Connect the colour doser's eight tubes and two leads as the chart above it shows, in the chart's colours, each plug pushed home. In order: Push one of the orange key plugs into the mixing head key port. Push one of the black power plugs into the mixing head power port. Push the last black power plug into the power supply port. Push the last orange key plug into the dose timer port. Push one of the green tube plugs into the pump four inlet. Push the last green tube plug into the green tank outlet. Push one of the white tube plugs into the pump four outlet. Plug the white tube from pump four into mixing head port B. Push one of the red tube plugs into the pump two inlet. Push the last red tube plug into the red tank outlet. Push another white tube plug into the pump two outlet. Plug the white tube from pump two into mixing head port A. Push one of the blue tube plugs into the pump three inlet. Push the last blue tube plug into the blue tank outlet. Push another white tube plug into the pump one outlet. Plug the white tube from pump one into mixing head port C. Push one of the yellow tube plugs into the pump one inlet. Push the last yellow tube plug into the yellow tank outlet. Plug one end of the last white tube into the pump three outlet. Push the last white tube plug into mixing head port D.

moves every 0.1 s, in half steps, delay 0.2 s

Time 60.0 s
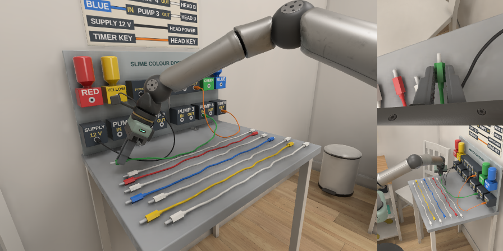C516 R455557376449584483468500595014e567472371

R596460489500524500500
R596460506498526499500
R593462528498526499500
R588464545500526500500
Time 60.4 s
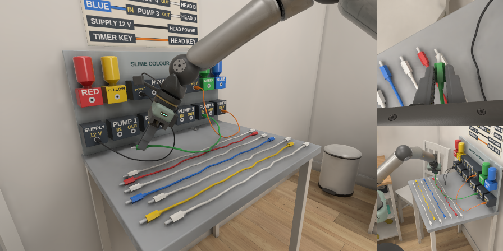C516 R473549373446584492485500599014e584453360

R582466560500524500500
R577468568498524499500
R576470573498526499500
R576468573500524500500
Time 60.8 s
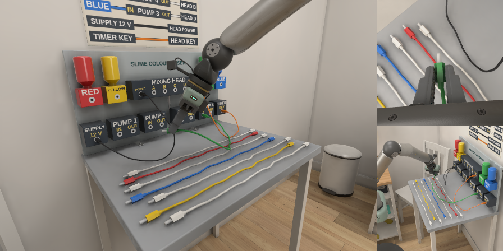C516 R492540384446584503504500600014e598445353

R576468573500524500500
R576470573500526500500
R574470572500524500500
R576470573500524500500
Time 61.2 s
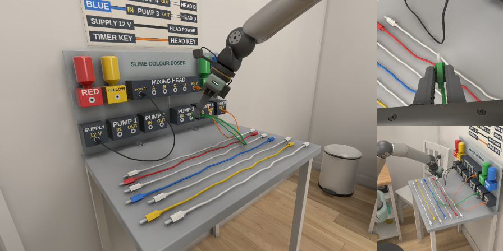C516 R510533400447584513524501597013e608441347

R578470574501526498500
R575470574501526498500
R568472581500526500500
R560474588500526500500
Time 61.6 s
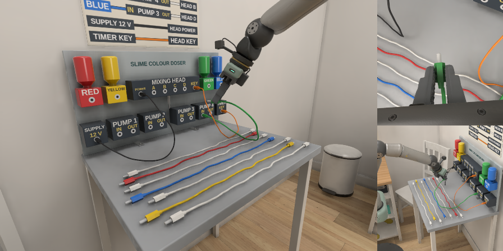C516 R529526418451584524544500590013e613440343

R546480595500526500500e497516525
R532486601501526498500e488522538
R519492606501526498500
R503494604502526501500
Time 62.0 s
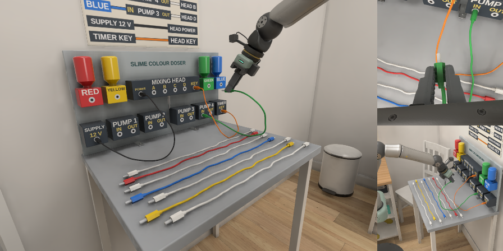C516 R539522436456584531559501581013e613443349

R486500597502526501500
R474504587501522498500
R463504567503518500500
R465506546503514500500
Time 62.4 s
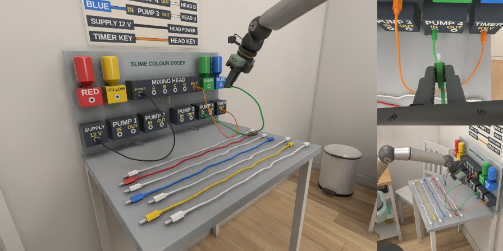C516 R539521458463584539574501568013e603451361

R478504524
R493502507500502500500
hold
hold
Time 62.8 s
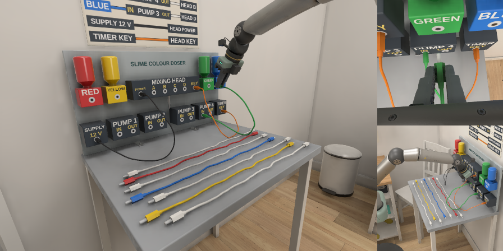C516 R534522467467584543579500562013e597455365

hold
hold
hold
R487500515500502500500
R475500532
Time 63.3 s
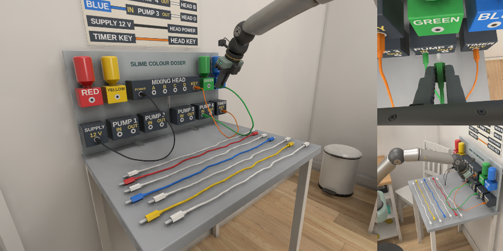C516 R534522467467584543579500561013e597455365

R473502535
R479500530
R483500525
R484500523
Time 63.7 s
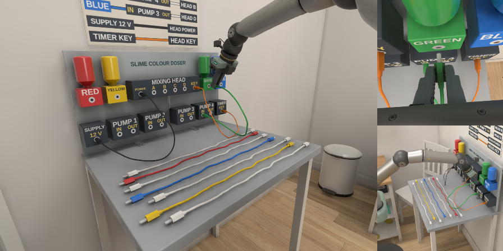C516 R528522474467584543579500561013e592462370

R482500522
R482500522
R485500519
R489500512
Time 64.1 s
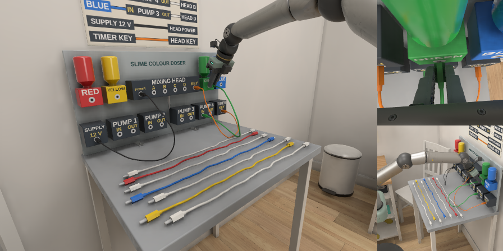C516 R526522477468585541579500561014e588467373

R495500507
R501500498
R502500497
hold
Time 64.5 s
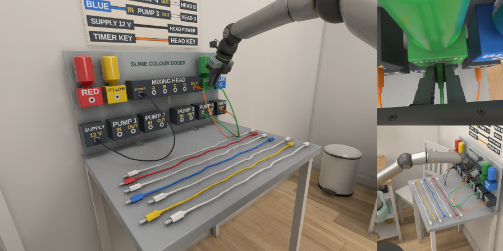C516 R526522477468584543579500561013e589466373

hold
R501500498500500500513
hold
hold
hold
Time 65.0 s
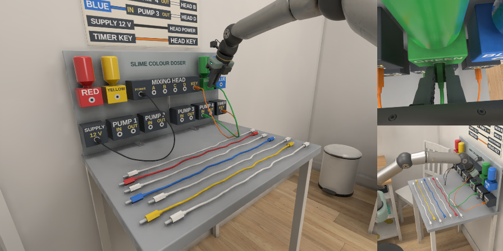C516 R526522477467584543580500561027e589465372

R501498498
R506486492500508500500
R510474485500518500500
R517468475502526501500
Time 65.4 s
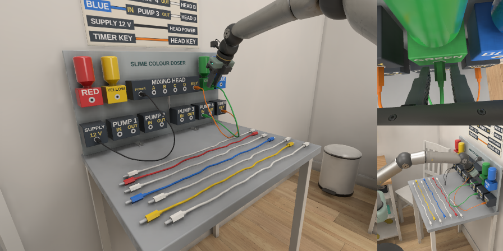C516 R527521476468584544581500559026e589463371

R529474469503532502500
R541492463503536502500e502444445
R546516459503538500500e496450446
R549528458503538500500
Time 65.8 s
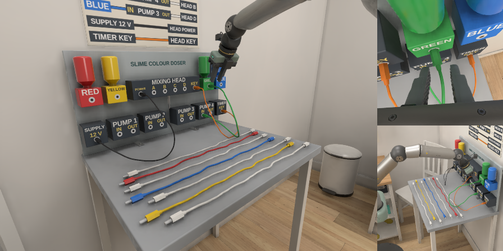C516 R533516469478583552593500538026e589452361

R550528457504538501500
R553528456504538501500
R551526455503538500500
R550526457503538500500
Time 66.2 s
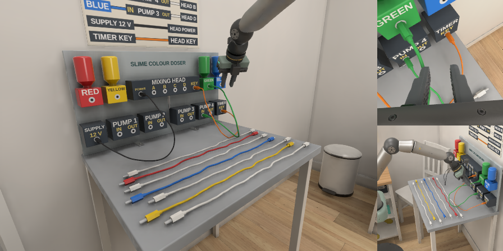C516 R544522460494581559600500510026e585443349

R549528458503538500500
R545534463503538500500
R539538469503538500500
R532544479504538498500
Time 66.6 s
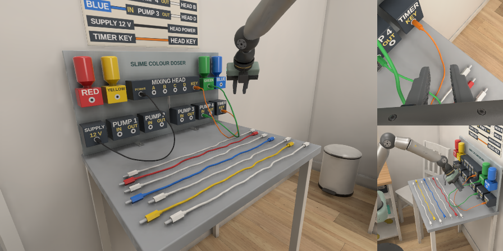C516 R555529451512579560598500481026e578439341

R526546487504536498500
R518550495504536498500
R513556499502536497500
R505562506502534497500e456546538
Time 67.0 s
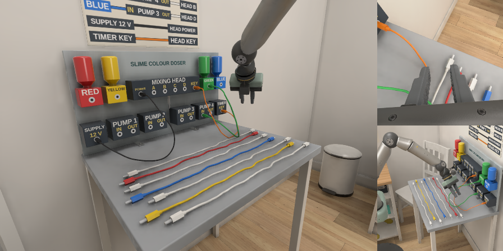C516 R561539447529577557589500454026e568443343

R505562511504534498500
R505562513504534498500
R502562511501532498500
R502552511501528498500
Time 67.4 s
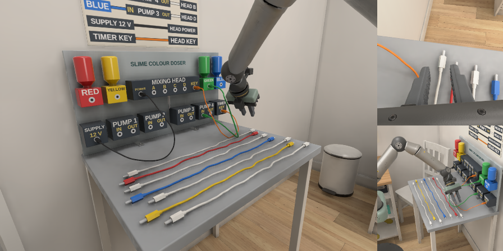C516 R562553449545575548573500432026e559455351

R501538508501520498500
R500522503501510498500
hold
R500500500
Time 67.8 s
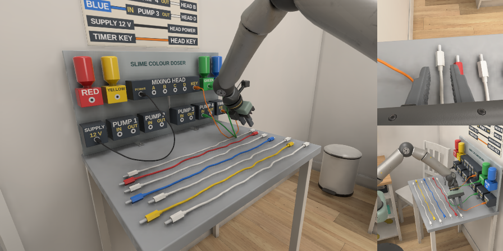C516 R563561451553574541562500421026e553464357

hold
R502502501500500500494
R507510507
R512522514
R516528516
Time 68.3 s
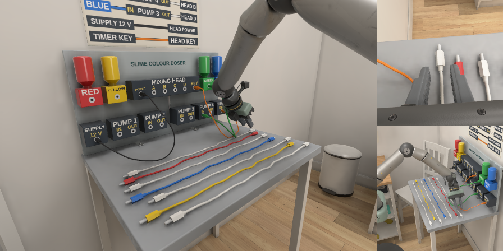C516 R563562451553574541562500421021e553465358

R517528514
R517524514
R514518512
R508512506
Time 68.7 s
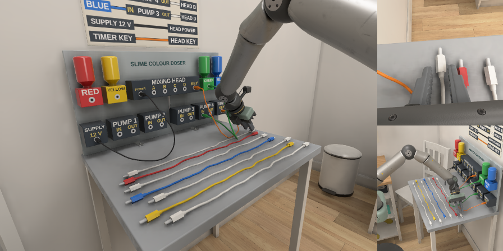C516 R567568454553574541562500421020e554469362

hold
hold
R500500500500500500480
hold
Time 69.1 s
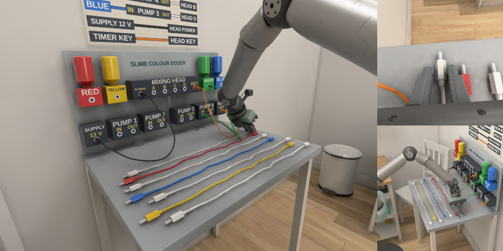C516 R568570456553574541562500421020e554470363

hold
hold
R498498499
R497484498500492500500
R496466495500484500500
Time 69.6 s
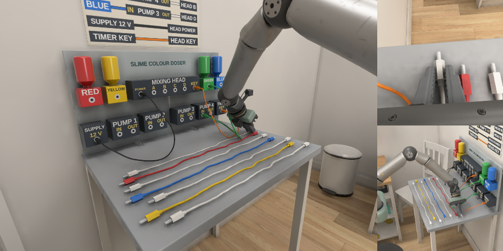C516 R568570456553574541562500421014e554470362

R497452491500476500500
R500446483500470500500
R510454465500466500500
R518468449500464500500e528434442
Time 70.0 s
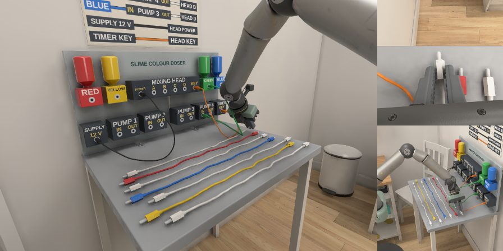C516 R567560453545574550575500433014e557459355

R521476439500464500500
R521476434499464502500
R514476439496464502500
R506478450492466501500
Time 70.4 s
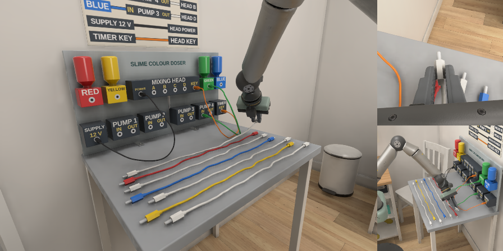C516 R571554442531574560589500454014e562446341

R487478476488468504500
R469478503486468502500
R459488527486466502500
R451498542489464502500
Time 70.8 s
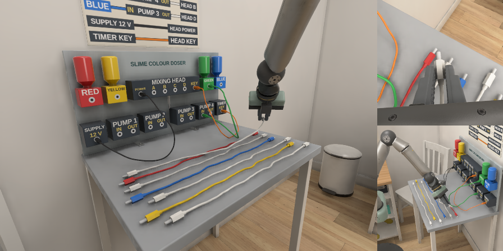C516 R570549434513579560598500479014e575438336

R453506550489464502500
R451510553490464500500
R451512556494464501500
R451514556499464502500
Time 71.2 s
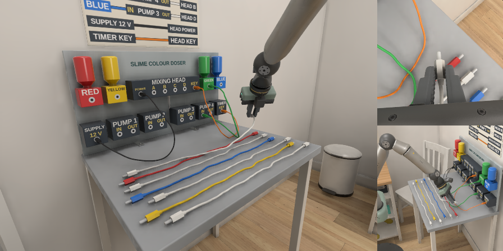C516 R558549445496584553600499509014e588443349

R453512553505466503500
R456510550511468505500
R457508543515470506500
R461510541517472507500
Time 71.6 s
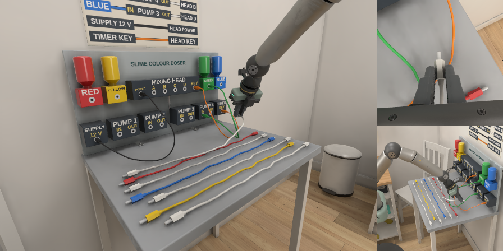C516 R549552455482583552595500532014e596451361

R461510539514472508500
R463508535511474508500
R467504530507478505500
R472502527503482502500
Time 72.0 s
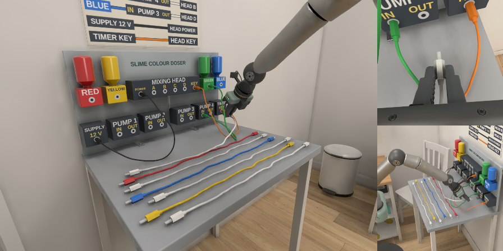C516 R540553464467576555586500552014e602460369

R484502516502490501500
R495502504500496500500
R498500499
hold
